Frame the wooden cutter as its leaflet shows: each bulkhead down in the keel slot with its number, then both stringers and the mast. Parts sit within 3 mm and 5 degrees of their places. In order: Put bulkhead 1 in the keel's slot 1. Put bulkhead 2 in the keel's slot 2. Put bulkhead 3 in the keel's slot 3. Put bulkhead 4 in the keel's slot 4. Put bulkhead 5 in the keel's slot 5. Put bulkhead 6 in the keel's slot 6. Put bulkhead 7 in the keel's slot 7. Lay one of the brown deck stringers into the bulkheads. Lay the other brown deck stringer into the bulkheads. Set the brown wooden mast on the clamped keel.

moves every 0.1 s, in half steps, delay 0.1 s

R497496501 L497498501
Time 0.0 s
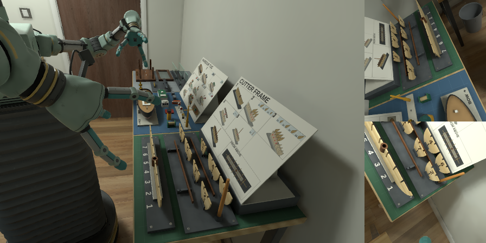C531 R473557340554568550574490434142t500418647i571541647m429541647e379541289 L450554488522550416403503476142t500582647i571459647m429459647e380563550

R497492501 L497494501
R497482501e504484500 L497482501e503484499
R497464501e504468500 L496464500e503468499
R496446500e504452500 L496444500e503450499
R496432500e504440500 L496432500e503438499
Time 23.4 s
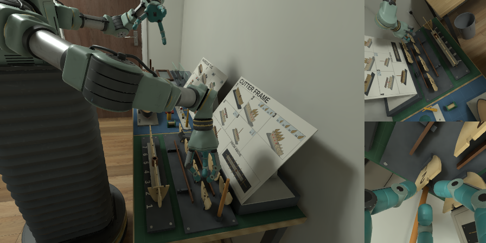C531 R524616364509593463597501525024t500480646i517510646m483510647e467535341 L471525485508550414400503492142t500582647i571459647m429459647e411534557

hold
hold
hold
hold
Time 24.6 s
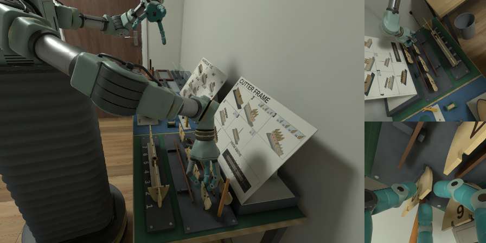C531 R525625364508593463598500521021t500482646i516509647m484509647e469540346 L471525485508550414400503492142t500582647i571459647m429459647e411534557

R497500501t500505500i496498500m505497500
Ri496498500
Rt500504500i496498500m505497500
Rt500505500i496497500m505497500
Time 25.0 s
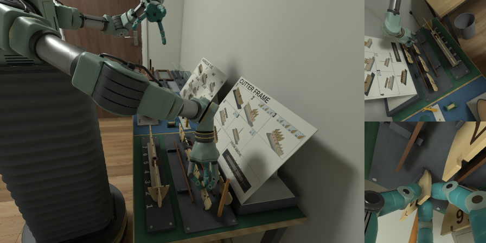C531 R525626364508593463598500521010t500487646i512507647m489506647e469540347 L471525485508550414400503492142t500582647i571459647m429459647e411534557

Ri496497500m505497500
Rt500499500i495497500m501499500
Ri495497499m500499499
Rt500508496i492495495m509494494
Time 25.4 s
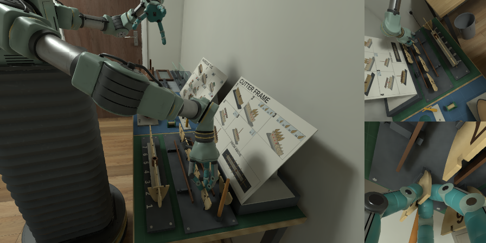C531 R525626364508593463598500521005t500487647i508505648m492505648e469540347 L471525485508550414400503492142t500582647i571459647m429459647e411534557

Rt500521489i481488485m522486484
Rt500531481i471483473m533481471
Rt500531478i469481469m534480467
R497494501t500529480i469481469
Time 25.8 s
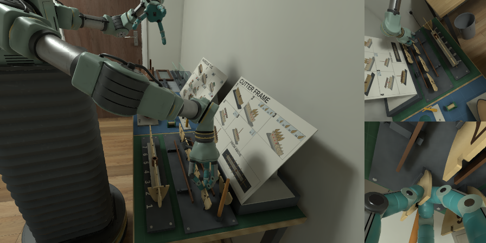C531 R525626364508593463598500521000t500491646i505504646m495505646e469540347 L471525485508550414400503492142t500582647i571459647m429459647e411534557

R497478501
R495458502500498500500
R486424502500488500500
R472396503500476500500
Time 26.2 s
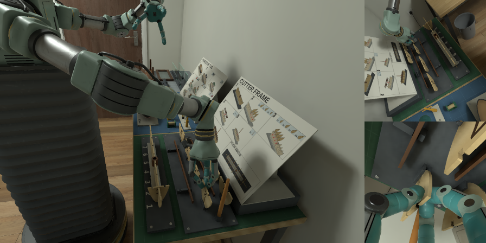C531 R525623364508593463598500521000t500491646i505504645m495505645e469539346 L471525485508550414400503492142t500582647i571459647m429459647e411534557

R451378501500456500500
R431378501500438500500
R416402500500424500500
R409432501500418500500
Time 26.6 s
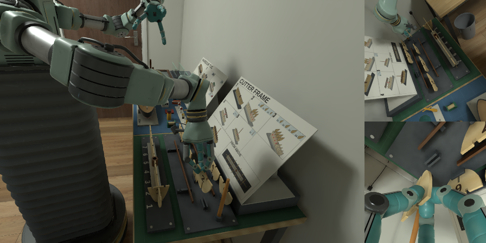C531 R518606364517593466590500543000t500491646i505504645m495505645e465530336 L471525485508550414400503492142t500582647i571459647m429459647e411534557

R409462501499414502500
R409482501499414502500
R409492501499414502500
R409496501500414500500
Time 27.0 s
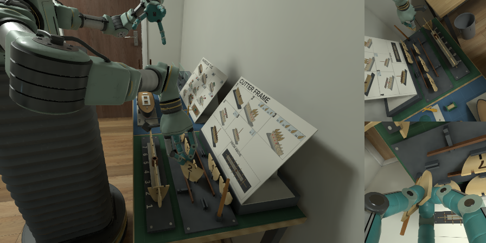C531 R505599364530593477562500579000t500491646i505504645m496505645e453526322 L471525485508550414400503492142t500582647i571459647m429459647e411534557

R409496501500414500500
R409496501500414500500
R410496500500414500500
R413498501500418500500
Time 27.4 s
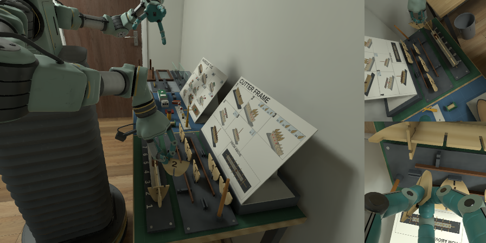C531 R492599365537593492521500598000t500491646i505504645m496505645e440524311 L471525485508550414400503492142t500582647i571459647m429459647e411534557

R427506501500430500500
R444510502500446500500
R464510501500466500500
hold
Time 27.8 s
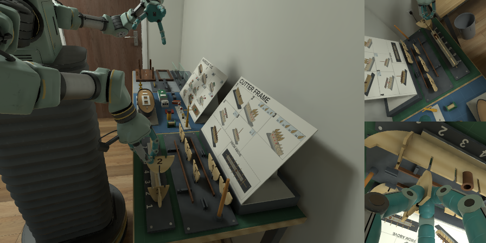C531 R481600365537593506484501599000t500491646i505504645m496505645e428521305 L470525485508550414400503492142t500582647i571459647m429459647e411534557

R491502500
hold
hold
hold
R497500501501502498500
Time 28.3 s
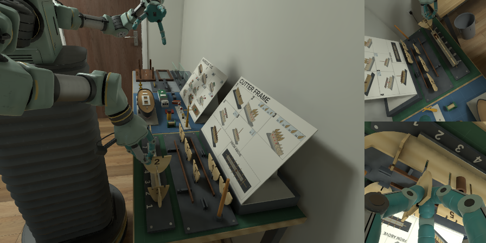C531 R479601365537593508479500598000t500491646i505504645m496505645e426520304 L471525485508550414400503492142t500582647i571459647m429459647e411534557

R496504503502504496500
R496508503
R496512503
R496520503
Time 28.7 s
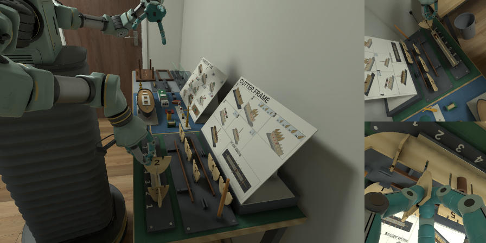C531 R479602365538592508481500598000t500491646i505504645m496505645e426520304 L471525485508550414400503492142t500582647i571459647m429459647e411534557

R497528501
R497534501
R497534501
R497530501
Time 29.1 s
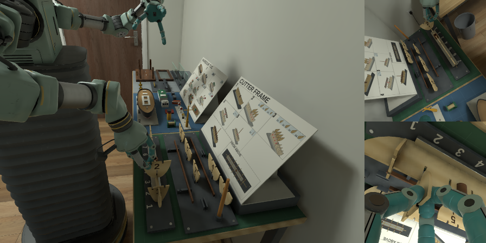C531 R479607365538592508481500598000t500491646i505504645m496505645e428521305 L471525485508550414400503492142t500582647i571459647m429459647e411534557

R497526501
R497520501
R497516501
hold
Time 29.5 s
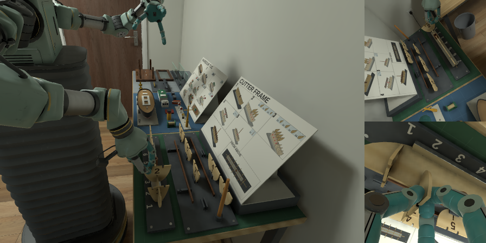C531 R479611365538592508481500598000t500491646i505504645m496505645e429523306 L471525485508550414400503492142t500582647i571459647m429459647e411534557

hold
hold
hold
R497506501
R496516503
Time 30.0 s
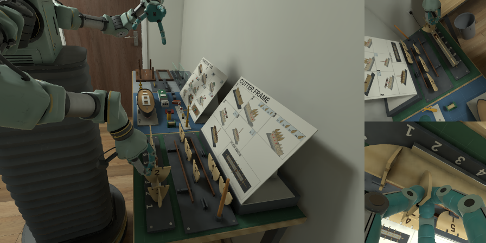C531 R479613365538592508481500598000t500491646i505504645m496505645e430523306 L471525485508550414400503492142t500582647i571459647m429459647e411534557

R496528503
R497532501
R497528501
R497520501
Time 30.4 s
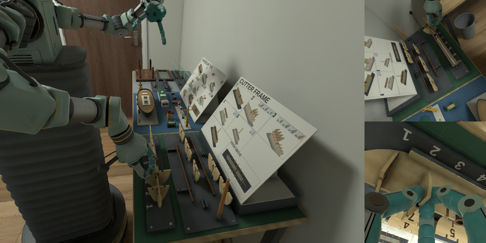C531 R479617366538592508481500598000t500491646i505504645m496505645e432525307 L471525485508550414400503492142t500582647i571459647m429459647e411534557

R497512501
Rt500522486i475484478m526483478
R496502503t500508496i491494494m510494494
Rt500499500i501500500m499500500
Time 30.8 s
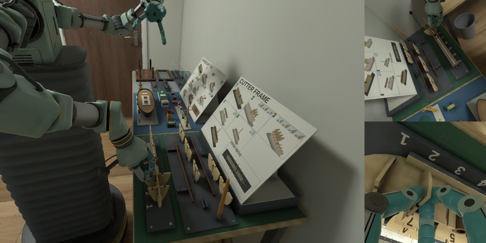C531 R479619365538592508481500598000t500491646i505504646m495505646e433526307 L471525485508550414400503492142t500582647i571459647m429459647e411534557

Rt500498500i502501500m498501500
Rt500497500i502501500m497501500
Rt500497499i503502499m497502499
Rt500496500i505502500m495502500
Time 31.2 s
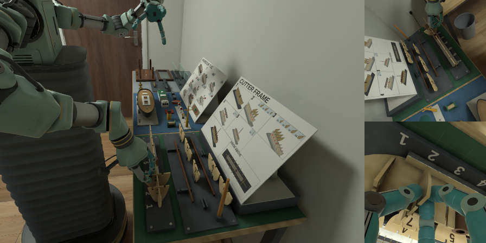C531 R479620366538592508481500598006t500487647i508506646m493506646e433526308 L471525485508550414400503492142t500582647i571459647m429459647e411534557

Rt500496500m495502501
Rt500499500i504501501
Rm497500501
Rt500501500m498500500
hold
